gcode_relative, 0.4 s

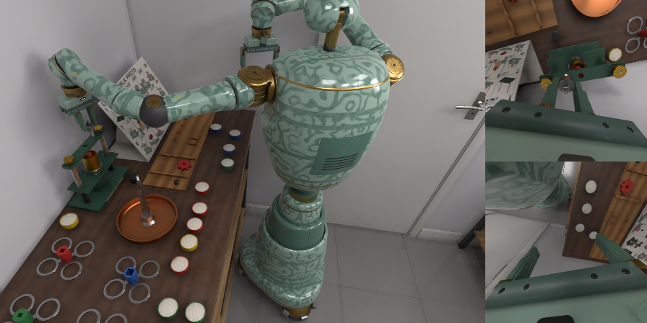R 236 159 374, 0 -1 -100, 0 100 -1, 110. L 158 767 270, 0 -2 -100, -63 78 -1, 28. Base. Camera -792 538 892, 71 -23 -67, -28 -96 4

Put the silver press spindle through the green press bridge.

T2 G91 G1 X-13.9 Y12.1 Z-3.3 A0.0 B0.0 C0.0 S1.2
